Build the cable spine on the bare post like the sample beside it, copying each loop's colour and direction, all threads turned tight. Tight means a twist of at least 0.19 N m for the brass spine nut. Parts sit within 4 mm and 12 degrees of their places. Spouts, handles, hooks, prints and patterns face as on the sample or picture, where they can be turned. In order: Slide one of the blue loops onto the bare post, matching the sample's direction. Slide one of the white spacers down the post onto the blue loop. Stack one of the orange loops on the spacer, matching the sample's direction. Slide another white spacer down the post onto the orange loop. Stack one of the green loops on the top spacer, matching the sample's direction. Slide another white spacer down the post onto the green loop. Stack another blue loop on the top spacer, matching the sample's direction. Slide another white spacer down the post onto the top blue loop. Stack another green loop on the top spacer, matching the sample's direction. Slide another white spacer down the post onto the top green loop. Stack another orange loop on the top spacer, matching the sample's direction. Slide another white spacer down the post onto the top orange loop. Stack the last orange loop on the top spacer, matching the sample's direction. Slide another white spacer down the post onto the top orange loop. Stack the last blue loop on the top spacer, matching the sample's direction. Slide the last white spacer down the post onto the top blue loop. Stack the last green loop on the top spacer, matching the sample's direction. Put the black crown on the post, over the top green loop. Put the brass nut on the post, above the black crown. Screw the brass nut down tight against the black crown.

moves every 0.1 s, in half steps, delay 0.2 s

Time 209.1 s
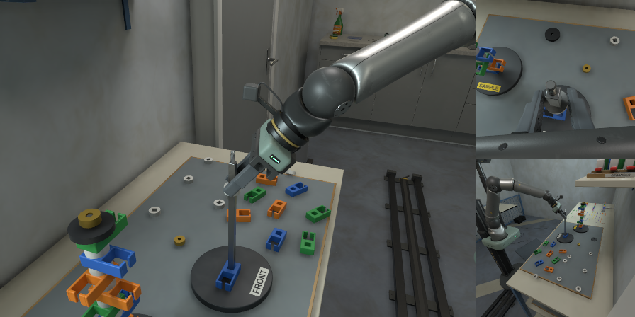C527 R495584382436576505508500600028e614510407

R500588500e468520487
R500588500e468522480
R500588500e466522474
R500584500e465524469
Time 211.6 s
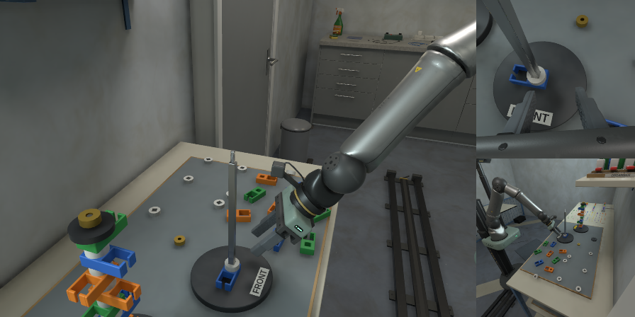C527 R510620391434575504506500600048e610512400

R517504604501494507500e532514598
R498506609499494506500
R482506605500494504500
R475508601500496504500e509540581
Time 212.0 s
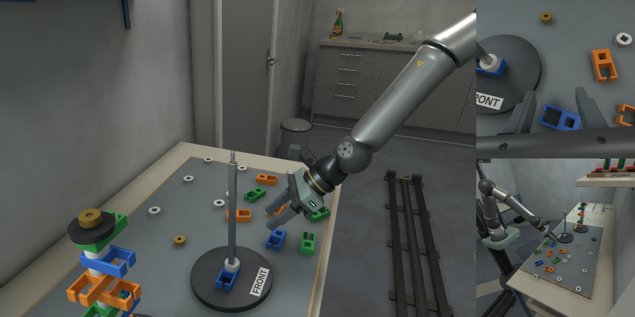C527 R517620413431572502502500600048e618512421

R477514574500496504500e505542572
R488520546e501536551
R495516518
R497506505
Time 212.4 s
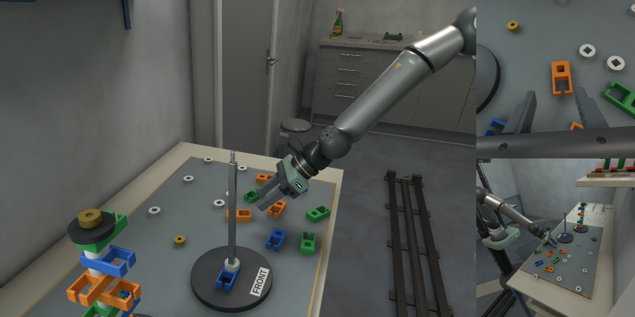C527 R512623431429570499499501600048e621520439

R499500502
hold
R500500500
R491508500
R482520499502500501500
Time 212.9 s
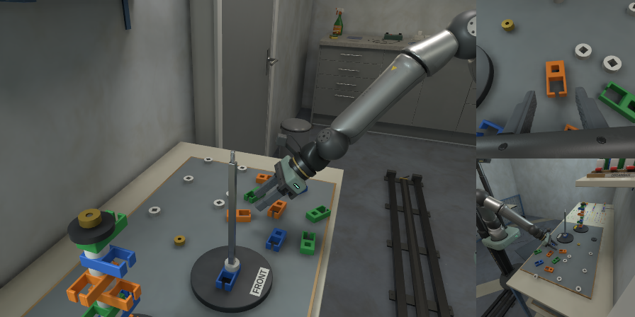C527 R512624433428570499499500600048e621523442

R475536500
R473546499
R479542500
R493528501
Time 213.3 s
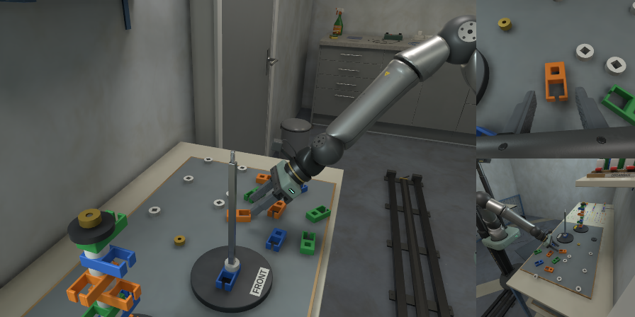C527 R508628433428570499499500600048e617527444

R500514500
hold
hold
hold
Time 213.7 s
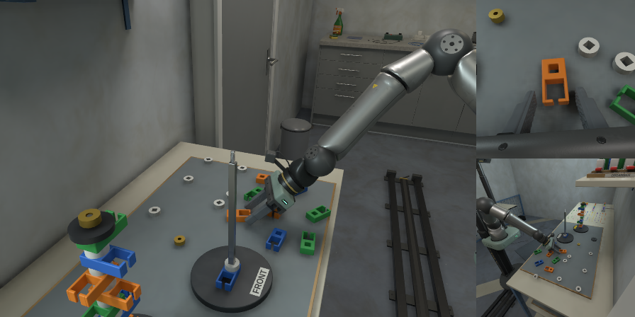C527 R506635433428570500499500600048e613533448

R500500500499500502460
R500500500500500500460
R502500501500500500460
R500500500
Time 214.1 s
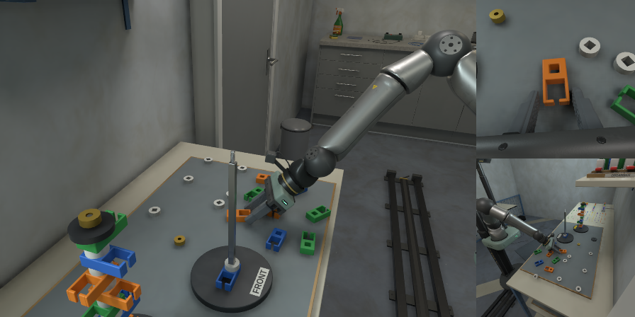C527 R506635433428569499499500600031e613534449

R500496500
R500486500
R493476496502498501500
R476466486501490503500
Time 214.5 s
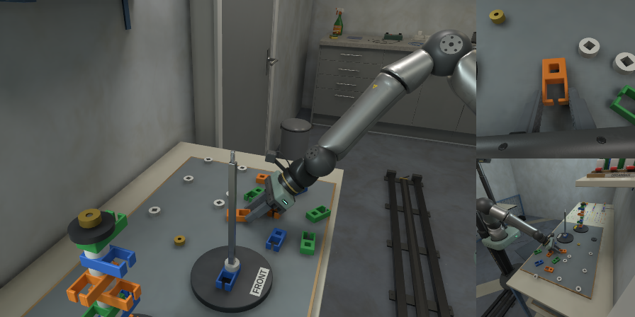C527 R506634433428569499499500600031e613533448

R456462473499482506500
R437462462499474511500
R425464458498470512500
R421466453497468514500
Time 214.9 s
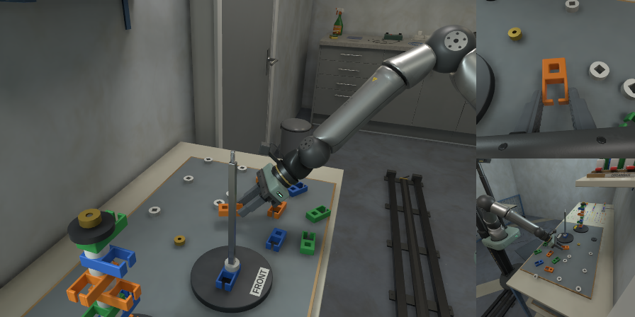C527 R499627428426567492489500599031e613531445

R421468453497468514500e457536492
R420470455495468513500e450536479
R419468452495468513500e446542474
R423470454494468510500
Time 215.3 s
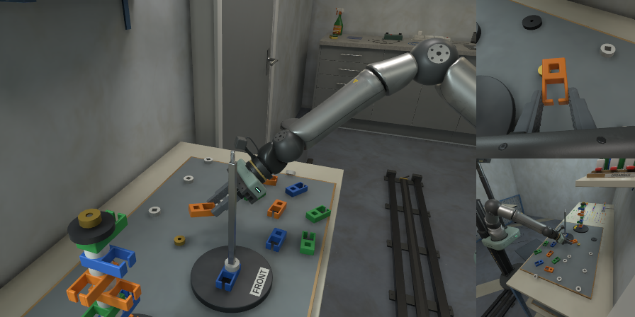C527 R481620418424559472465500594031e604537443

R423470454494468510500
R424472455493470512500
R436476464492476509500
R454482476494482506500e456552459
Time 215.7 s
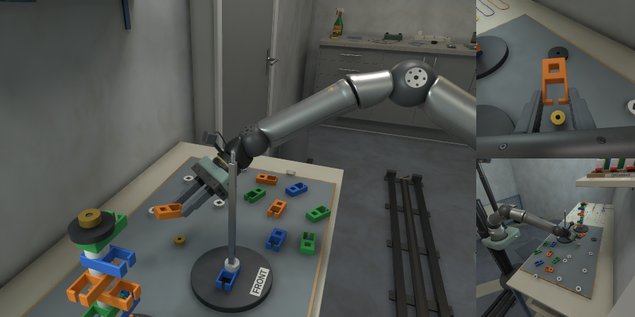C527 R464613407430551451443500582031e591548436

R472486484508482514500e471532470
R488492493536470534500e487514486
R497498501557458553500e497504496
R500500500565454560500
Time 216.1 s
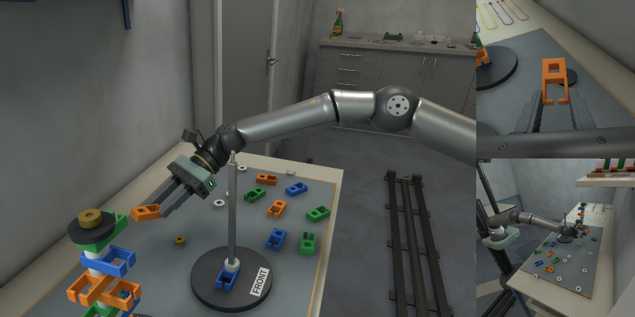C527 R456610402434547441430491571031e582559428

R500500500568454559500
R501500503568454559500e499498497
R500500500566452558500
R499498497568452559500e497500496
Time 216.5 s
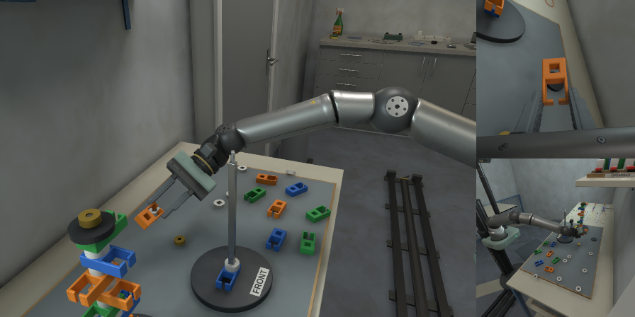C527 R455610402434547441430433525031e582560428

R501498503568452559500
R502500501568452559500e500498500
R500502500568454559500
R500500500567452561500e501498498
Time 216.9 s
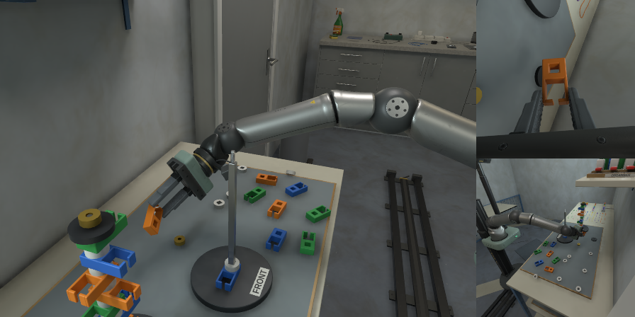C527 R456610402435547441469412464031e581560427

R499498502565452560500
R498500499566452558500e500500496
R495502497557462550500
R485504489528484532500
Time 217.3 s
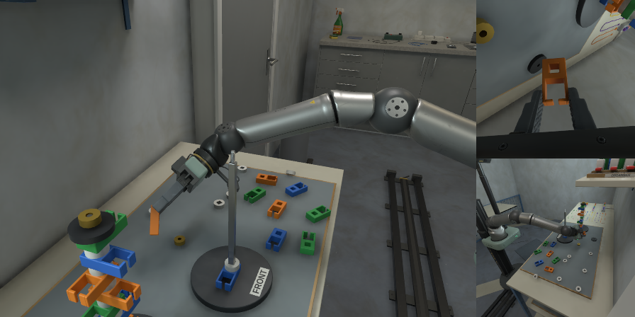C527 R455610402434547441525440424031e581560427

R467510481501504519500
R447516468486514520500
R431520459484518525500
R426524456484520525500
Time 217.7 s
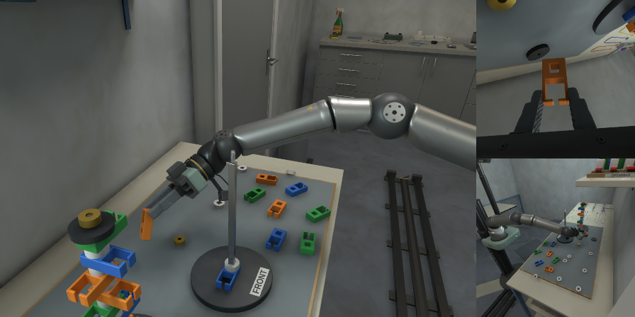C527 R450611399429541443543462419031e580563426

R434528463483520522500
R455530474488514516500
R475524488492508509500
R490512497
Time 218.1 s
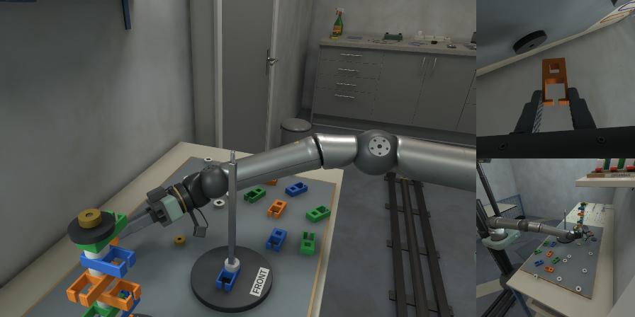C527 R436617390416521449539459418031e574581420

hold
hold
hold
R496512500502502501500
